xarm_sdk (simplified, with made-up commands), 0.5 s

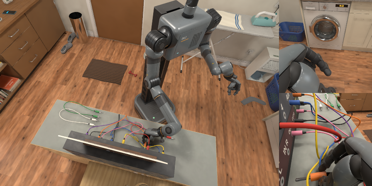R 432 -474 44, 27 -46 -84, -94 -32 -13, 0, tips 14 35 124, 24 58 126, 6 45 64, -14 43 58. L 482 239 167, 48 -30 -83, -35 -93 14, 12, tips 17 -27 123, 25 -66 125, 6 -44 75, -13 -40 67. Base. Camera 594 -684 1076, -43 31 -85, 52 85 5
right.set_servo_cartesian([431.9, -474.1, 44.2, -171.3, -31.4, -75.5])
right.set_gripper_position(3)
right.move_thumb(13.8, 34.8, 124.1)
right.move_index(24.5, 58.3, 125.6)
right.move_middle(5.6, 45.1, 64.2)
right.move_ring(-13.5, 42.6, 57.8)
left.set_servo_cartesian([481.7, 239.1, 166.9, 170.3, -33.2, -15.2])
left.set_gripper_position(105)
left.move_thumb(17.2, -26.6, 123.2)
left.move_index(25.3, -66.1, 124.6)
left.move_middle(5.6, -43.8, 74.6)
left.move_ring(-13.1, -40.2, 66.8)
base.move(0.0, 0.0, 0.0)

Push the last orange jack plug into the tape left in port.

right.set_servo_cartesian([449.9, -488.2, 43.7, -170.6, -32.3, -77.9])
right.set_gripper_position(5)
right.move_thumb(16.8, 43.9, 121.9)
right.move_index(23.5, 49.7, 122.5)
right.move_middle(5.6, 45.1, 64.3)
left.set_servo_cartesian([481.9, 239.1, 166.8, 170.3, -33.1, -15.2])
left.move_thumb(16.7, -26.0, 123.1)
left.move_index(25.3, -66.0, 124.6)
left.move_middle(5.6, -43.7, 73.9)
left.move_ring(-13.3, -39.8, 66.6)
